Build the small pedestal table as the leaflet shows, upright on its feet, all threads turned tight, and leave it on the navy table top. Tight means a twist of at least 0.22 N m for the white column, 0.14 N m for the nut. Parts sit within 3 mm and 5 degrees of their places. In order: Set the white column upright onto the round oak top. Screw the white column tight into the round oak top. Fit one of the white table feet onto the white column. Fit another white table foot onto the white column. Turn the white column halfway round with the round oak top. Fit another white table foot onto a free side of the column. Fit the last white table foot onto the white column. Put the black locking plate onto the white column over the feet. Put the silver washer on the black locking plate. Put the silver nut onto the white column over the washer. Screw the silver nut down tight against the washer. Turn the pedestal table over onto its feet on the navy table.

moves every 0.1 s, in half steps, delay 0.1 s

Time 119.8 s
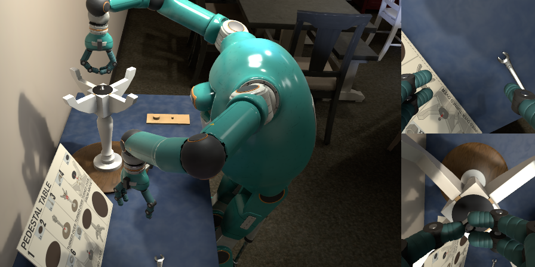C535 R426665571498600497595503532002t500488630i512508631m488507631e464616636 L467721474500600500583500445082t500550645i512451647m488451647e511632421

R510544477
R501532497
R501510502500500500500
R500500500
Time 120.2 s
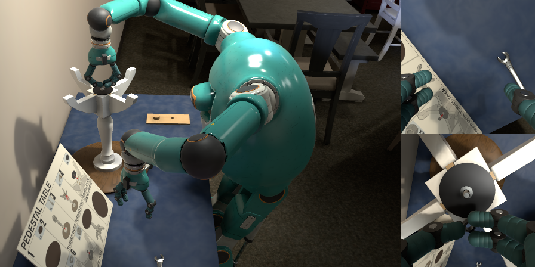C535 R430672563500600500591499542002t500488630i512508631m488507631e462619629 L467722474500600500583500445082t500550645i512451647m488451647e511632421

hold
hold
hold
R489504519e505496513
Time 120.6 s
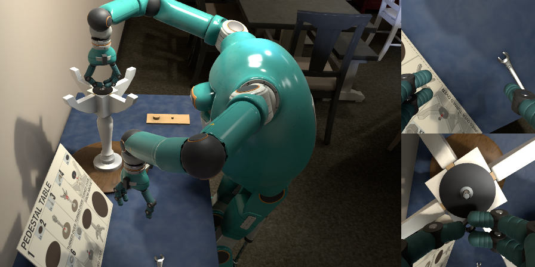C535 R430672563500600500591500542002t500488630i512508631m488507631e462619629 L467721474500600500583500445082t500550645i512451647m488451647e511632421

R482508534499500498500
R485508532
R491508522
R494506510
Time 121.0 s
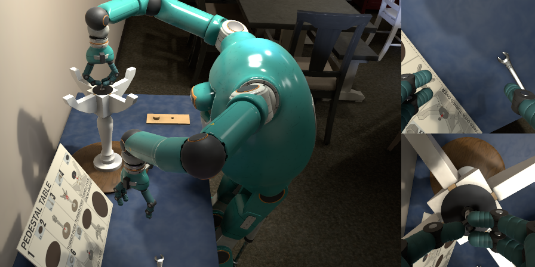C535 R427674569501600500591499542002t500488630i512508631m488507631e462620633 L467721474500600500583500445082t500550645i512451647m488451647e511632421

R496506502
R497504499
R498504496
R500504496
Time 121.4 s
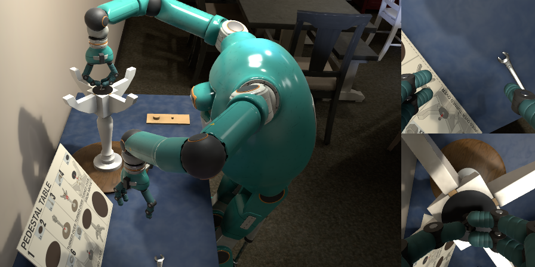C535 R427675570501600500591499542002t500489630i512508631m488507631e462620634 L468721474500600500583500445082t500550645i512451647m488451647e511632421

R501504497
R502504499
R501504502
hold
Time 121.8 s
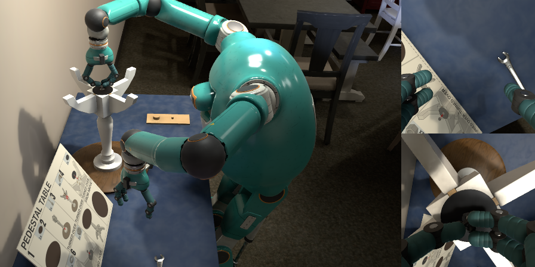C535 R427675570501600500591499542002t500489630i512508631m488507631e462621634 L468722474500600500583500445082t500550645i512451647m488451647e511632421

R498500501
R497500499
R499502498
R499504498
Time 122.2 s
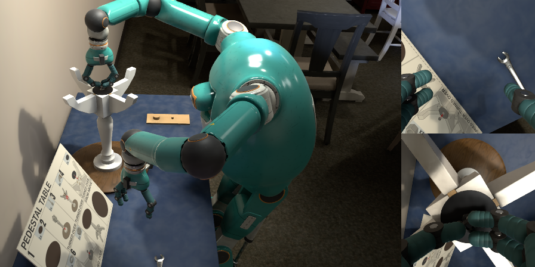C535 R427676570501600500591499542002t500489630i512508631m488507631e462621634 L468721474500600500583500445082t500550645i512451647m488451647e511632421

R499506498
R500508500
R498508501
hold
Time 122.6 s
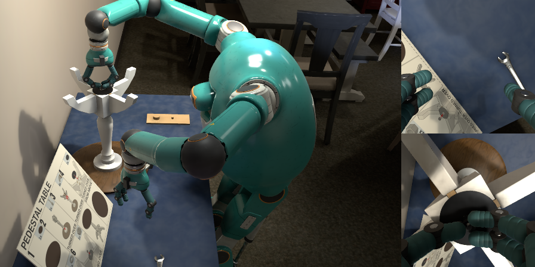C535 R427677570501600500591499542002t500489629i512508631m488507631e462621634 L468721474500600500583500445082t500550645i512451647m488451647e511632421

hold
R500494500
R499484498
R502480495
R507482487
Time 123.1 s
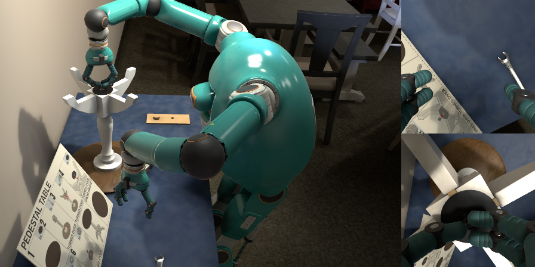C535 R426675570501600500591499542000t500491629i512507630m488506630e462621634 L467722474500600500583500445082t500550645i512451647m488451647e511632421

R513492473t500502499i500498499m500498499
R515498463
R511502474t500501500
Ri500499500m500499500
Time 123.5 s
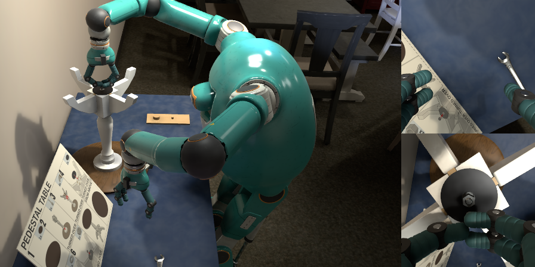C535 R429673564501600500591499542000t500493628i512504629m488504629e462620630 L467721474500600500583500445082t500550645i512451647m488451647e511632421

hold
Rt500501500i500499500m500499500
Ri500499500m500498500
hold
R497500511500498500500t500498500i500502500m500502500
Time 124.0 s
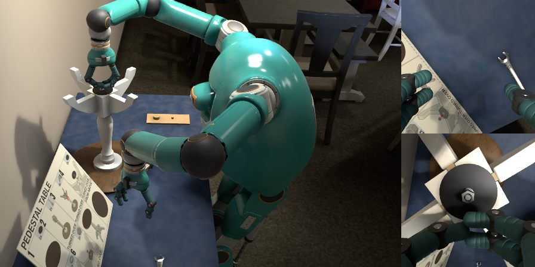C535 R429673563501600500591499542000t500493628i512504629m488503630e461620629 L467721474500600500583500445082t500550645i512451647m488451647e511632421

R490500523500496500500t500493501i500508501m500509501
R486502530501494502500t500490502i500512501m500511500
R488502529501494502500t500491501i500511501m500511501
R491504522498496501500
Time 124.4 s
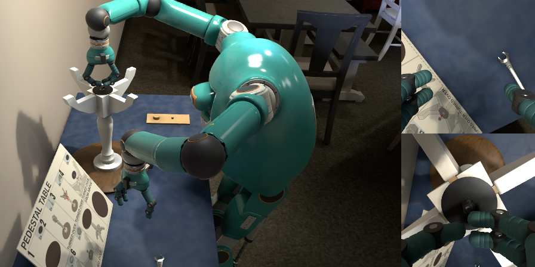C535 R428673567501600500590499544006t500487629i512510630m488510630e462620632 L467721474500600500583500445082t500550645i512451647m488451647e511632421

R494506514498496501500t500498500
R496510506m500502500
R498510501
R500510500
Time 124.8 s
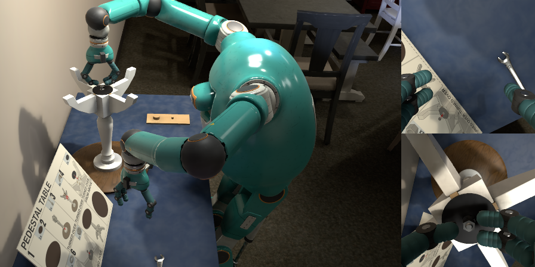C535 R426675571500600499588500547018t500482629i512517631m488516631e463621635 L467721474500600500583500445082t500550645i512451647m488451647e511632421

R500510500
R500508500
R500506500
hold
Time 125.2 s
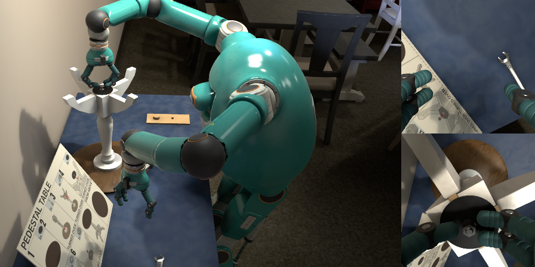C535 R426677571500600500588500547018t500482630i512517631m488517631e462623635 L467721474500600500583500445082t500550645i512451647m488451647e511632421

hold
hold
R500500500502500499500t500506500i500495500m500495500
R501500502
R501500502500502500500i500495500m500495500
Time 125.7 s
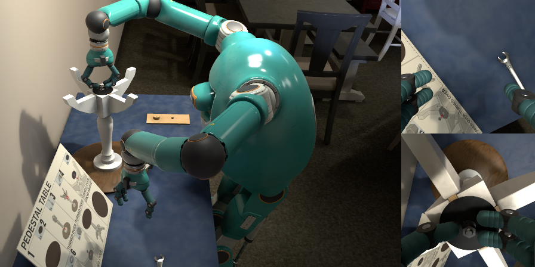C535 R426677571500600500588500547016t500483630i512516631m488516631e462623635 L467721474500600500583500445082t500550645i512451647m488451647e511632421

R501500502500504500500t500503500i500495500m500495500
R500500500500504500500t500498500i500495500m500500499
R500500500500504500500i500495500
R500500500500506500500i500495499m500500499
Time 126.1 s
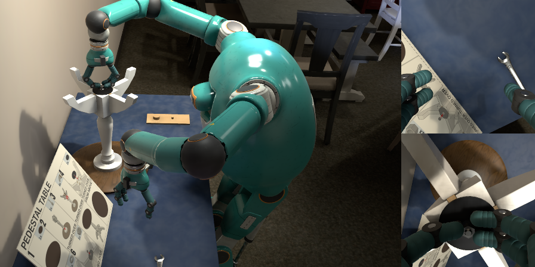C535 R426677571500600500589500545007t500487630i512510631m488512631e462623635 L467721474500600500583500445082t500550645i512451647m488451647e511632421

R500500500500512500500t500502499i500499499m500498499
R500500500500524500500t500506497i500498498m500495498
R501500502501542502500t500508495i500497497m500493497e503490501
R503500501499572503500t500506497
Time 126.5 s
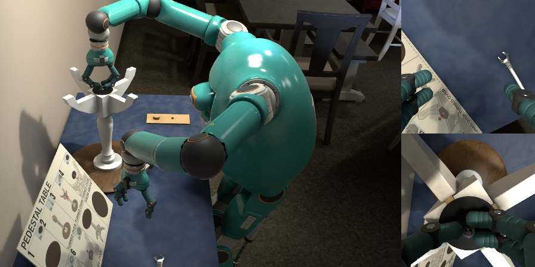C535 R426677571500600500594500535005t500487629i512506630m488512630e462623635 L467721474500600500583500445082t500550645i512451647m488451647e511632421

R504500500498598501500t500503499i500499500m500495499
R504502500498608501500i500501501e504486500
R504502498498612501500m500494498
R504502498498612501500t500504498i500500501m500494497
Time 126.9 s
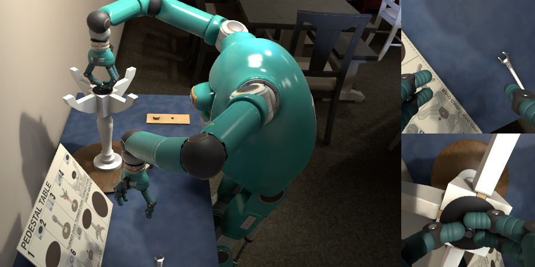C535 R427677571500600500595500470003t500488629i512504628m488513631e463620635 L467721474500600500583500445082t500550645i512451647m488451647e511631421

R503502496498612501500i500499499m500493496e501488497
R503502496500612500500t500505497i500498499m500492496
R500502496500610500500t500506497
R500502496499610503500e504484494
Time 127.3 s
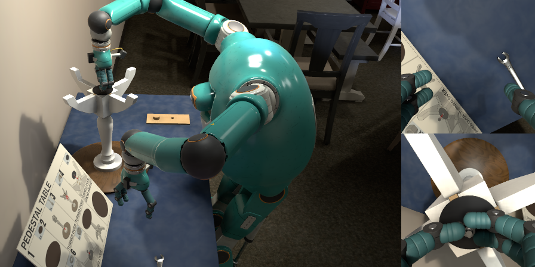C535 R428677570500600501530500405003t500488629i512504628m488513631e464617635 L468722474500600500583500445082t500550645i512451647m488451647e511632421

R498502496499612503500t500507497i500498499m500490495
R496502497498612501500
R495502496498612501500e503486492
R494502496499612503500
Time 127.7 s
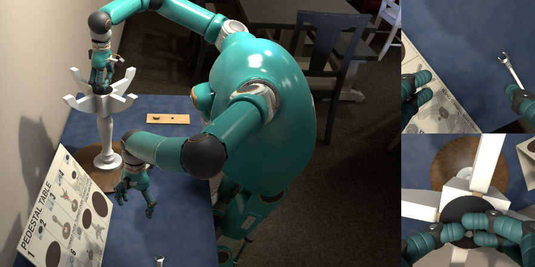C535 R428677570500600501458500409002t500489629i512502627m488513631e464615634 L468721474500600500583500445082t500550645i512451647m488451647e511632421

R493502499499612503500
R493502499498612501500e505482493
R492502502498610501500
R490502503499610503500
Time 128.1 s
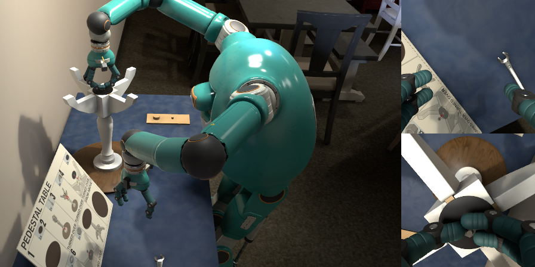C535 R428677569500600501404501471001t500489629i512502627m488513631e465611632 L468721474500600500583500445082t500550645i512451647m488451647e511632421

R491502505499612503500
R492502506499612503500e506482495
R492502506499612503500e508478494
R493502508499612503500e507482496
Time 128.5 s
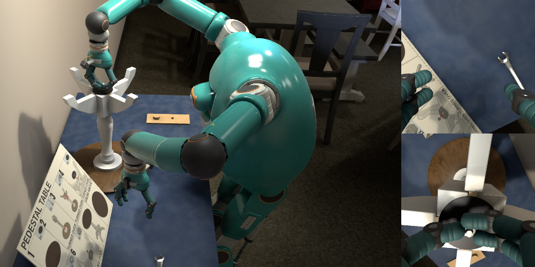C535 R427677568500600500415500552001t500488629i512502627m488512631e466608630 L468722474500600500583500445082t500550645i512451647m488451647e511632421

R494502510499612503500e509480495
R494502510498612501500
R496502509498604501500
R497502508499564503500
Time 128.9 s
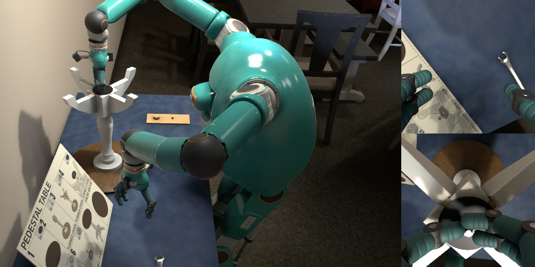C535 R426677569500600500483500599002t500488630i512502627m488512631e468603629 L467721473500600500583500445082t500550645i512451647m488451647e511631421

R498502505501522502500
hold
hold
Rt500505497m500493496
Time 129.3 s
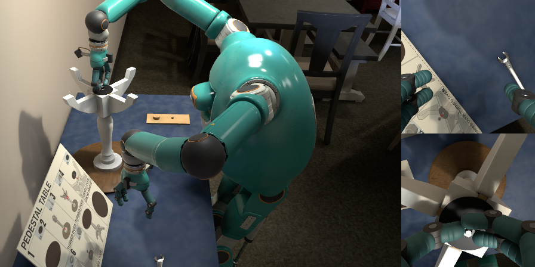C535 R426677570500600500512500599002t500488630i512502627m488512631e468602629 L468722474500600500583500445082t500550645i512451647m488451647e511631421

R497502504500496500500t500502499m500497499
Rt500499500i500501500m500501500
R497502504500488500500t500498500i500502500m500502500
R498502501502448499500t500496500i500504500m500504500
R501502497503406496500t500496500i500505500m500505500e493516504
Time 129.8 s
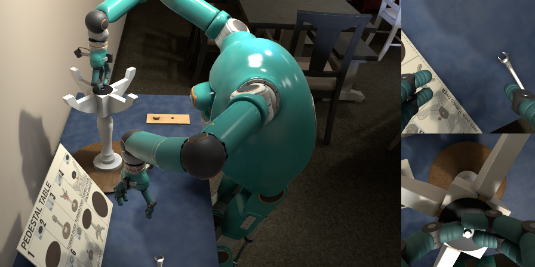C535 R426677570499600500503500600005t500486630i512503627m488513631e468603629 L467721474500600500583500445082t500550645i512451647m488451647e511631421

R502502495501388497500t500494501i500511502m500504500
R504500494502384499500t500496500i500511503e494516505
R504498495502384499500t500499500
R505502497501384497500t500501499i500505501e494516505
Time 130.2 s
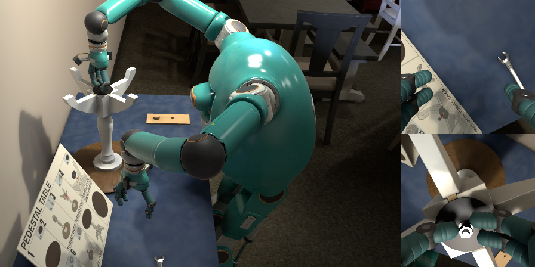C535 R426677569500600500435499576016t500481630i512512629m488517631e466606630 L467721474500600500583500445082t500550645i512451647m488451647e511632421

R504504498501384497500i500503501
R506500499502386499500
R504498500502386499500e498510505
R505500502501384497500
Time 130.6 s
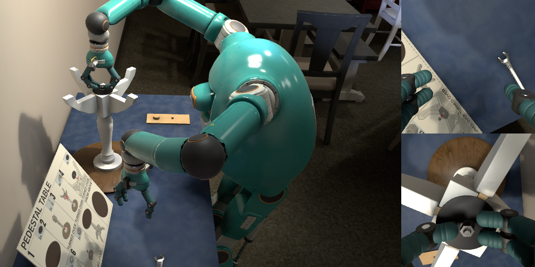C535 R427677569500600500401500488018t500482629i512517630m488517631e465611632 L467721474500600500583500445082t500550645i512451647m488451647e511632421

R505500502501384497500
R504504503502384499500
R502500504502384499500e498510505
R502500504502386499500
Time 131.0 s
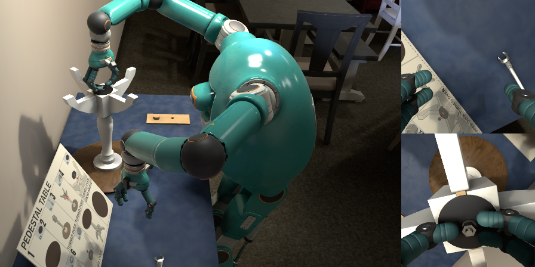C535 R428678569500600500446500416018t500482629i512517630m488517631e464614634 L467722474500600500583500445082t500550645i512451647m488451647e511632421

R502500504502386499500
R500502504503384496500e496516505
R497500504501384497500
R497500504502384499500e497510504
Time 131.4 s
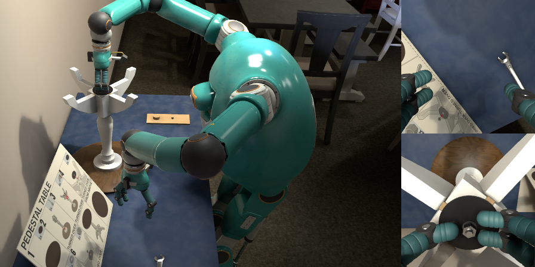C535 R428677570500600500520500402018t500482629i512517630m488517631e464617635 L468722474500600500583500445082t500550645i512451647m488451647e511632421

R499500503502384499500
R497500504502386499500
R496500502501386497500e498512501
R496500500501384497500
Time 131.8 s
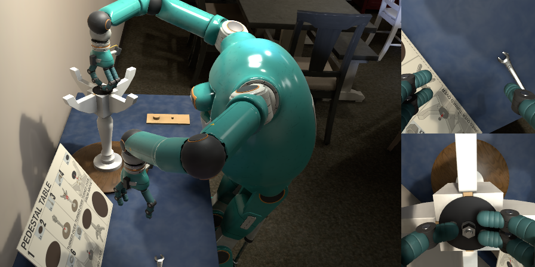C535 R428677571500600500588500452018t500482629i512517630m488517631e463620636 L468721474500600500583500445082t500550645i512451647m488451647e511632421

R495500498502384499500
R496504500502392499500e496510497
R497500499500434500500
R498500501500478500500
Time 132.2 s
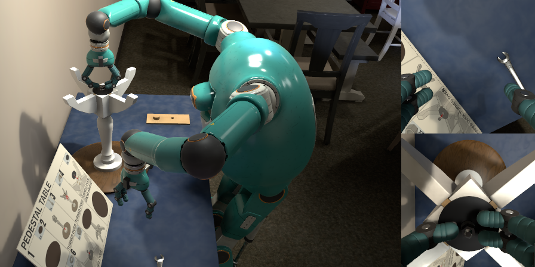C535 R427678571500600500594500535018t500482629i512517630m488517631e462623635 L468722474500600500583500445082t500550645i512451647m488451647e511632421

R500500500
R500500500500500500500
Rt500505500i500496500m500495499
R500500500500504500500i500495500m500494499
R502498499500508500500t500505500i500495500
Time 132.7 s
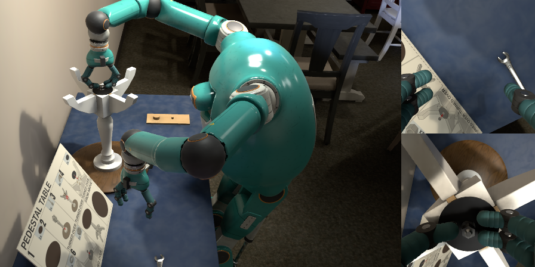C535 R426677571500600500590500544017t500483629i512516630m488516631e462623635 L467721474500600500583500445082t500550645i512451647m488451647e511631421

R502498499500508500500t500503500i500495500m500495500
R500500500500506500500t500498500i500495500m500495500
R500500500500506500500i500495500m500501500
R500502500500506500500i500495500
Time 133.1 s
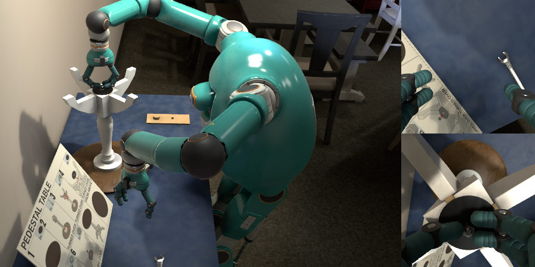C535 R427677571500600500592500540007t500486630i512510631m488511631e462622635 L467721474500600500583500445082t500550645i512451647m488451647e511631421

R498502501498506501500t500501500i500500499m500499500
R500500500500510500500t500504499i500499499m500496499
R500500500500524500500t500505497i500499498m500495498
R500500500500542500500t500505498i500498499m500495498
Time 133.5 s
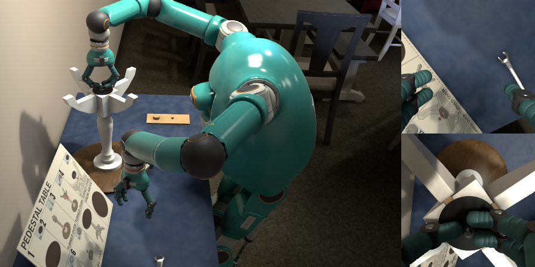C535 R427677571500600500594500534006t500486629i512507630m488512631e462622635 L467721474500600500583500445082t500550645i512451647m488451647e511631421

R503502501499572503500e504488503
R504502500499598503500m500494497
R504502500498608501500i500499500m500493497
R504502498497608499500t500504498i500498499m500492496e502488499
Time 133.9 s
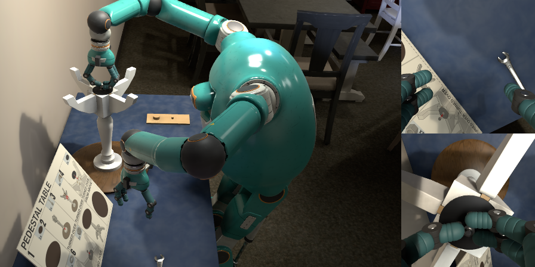C535 R427677571499600500596501473004t500487629i512505629m488512631e463620636 L468721474500600500583500445082t500550645i512451647m488451647e511631421

R504502498498608501500t500505498
R504502498498610501500t500506497i500498499m500491495
R503502496498610501500i500498499e504486494
R502502495498610501500t500506497i500498499m500490495
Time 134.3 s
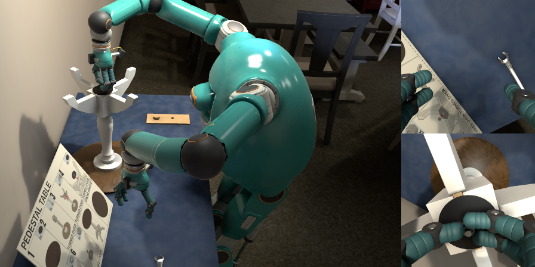C535 R428677570499600500545500411003t500488629i512503628m488512631e464617635 L467721474500600500583500445082t500550645i512451647m488451647e511632421

R502502495498610501500
R500502496498610501500e501486493
R498502496498608501500
R498502496498608501500
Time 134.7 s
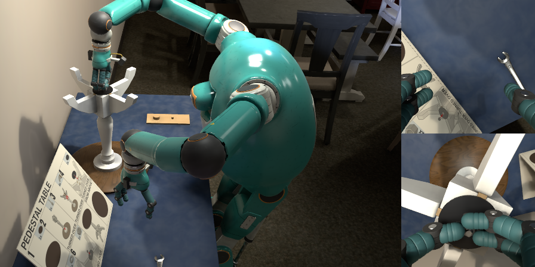C535 R428677570499600500474500403002t500488629i512502627m488512631e464615634 L468722474500600500583500445082t500550645i512451647m488451647e511632421

R495502496498610501500e503488492
R495502496498610501500
R495502498498610501500e504482491
R495502498498610501500m500489494
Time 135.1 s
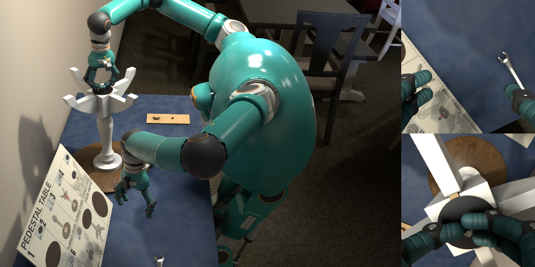C535 R428677569500600500411500454002t500488629i512502627m488512632e465612632 L468721474500600500583500445082t500550645i512451647m488451647e511631421

R493502499498610501500
R494502501496610502500e504484495
R495502503499610503500
R495502503499608503500
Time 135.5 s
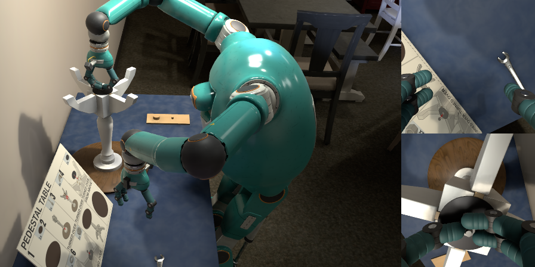C535 R427677569500600500411500545002t500488629i512502627m488512632e466608630 L468722474500600500583500445082t500550645i512451647m488451647e511632421

R495502503498608501500e506484495
R496502505496610502500
R496502506498610501500e508480494
R496502506498602501500
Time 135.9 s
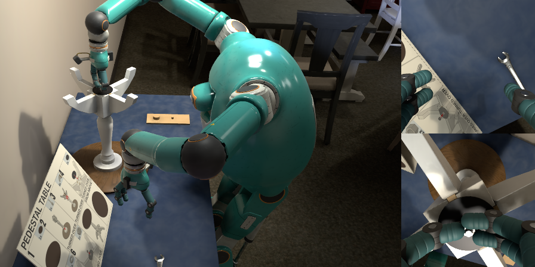C535 R426678569500600500463500593002t500488629i512502627m488512632e467605630 L468721474500600500583500445082t500550645i512451647m488451647e511632421

R497502504501564502500
R497502504500522500500
hold
hold
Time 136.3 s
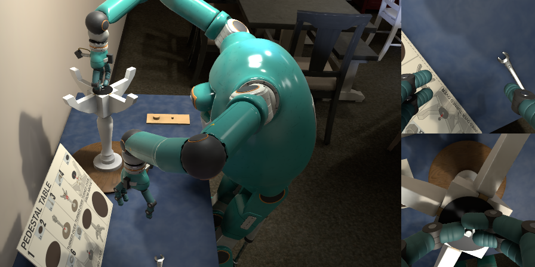C535 R426678570500600500511500599002t500488629i512502627m488512632e468603629 L468721474500600500583500445082t500550645i512451647m488451647e511632421

Rt500503499m500494497
R496502502500496500500t500500499m500499500
Rt500498500i500502500m500502500
R498502501500488500500t500497500i500503500m500503500
R501502497502448499500t500496500i500505500m500505500
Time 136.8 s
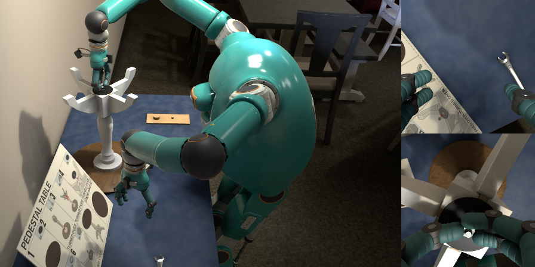C535 R426678570500600500510500599003t500487629i512502627m488512632e468603629 L468721474500600500583500445082t500550645i512451647m488451647e511632421

R502500495502406499500t500494500i500511501m500505499e495514503
R502500495502388499500t500496500i500511502m500503499
R503500496502384499500t500499501i500509503
R503504496502384499500e492520506
